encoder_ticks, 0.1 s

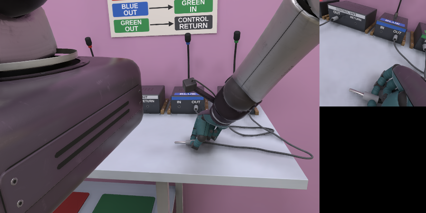R joints 74 86 48 102 -32 10 -34, 476 -96 4, -8 42 -90, 98 19 0, 1, tips 18 34 106, 18 57 107, 6 44 64, -10 41 57, -22 41 51. Torso joints 760. Base. Camera -139 -214 328, 90 30 -32, 30 -95 -5
2895,3025,2589,3204,1687,2163,1660,1,18,34,106,18,57,107,6,44,64,-10,41,57,-22,41,51,760,0,0,2048

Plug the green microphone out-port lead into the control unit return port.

2836,2943,2536,3272,1742,2031,1744,0,19,41,103,19,50,103,6,44,63,-10,42,56,-21,41,51,760,0,0,2048
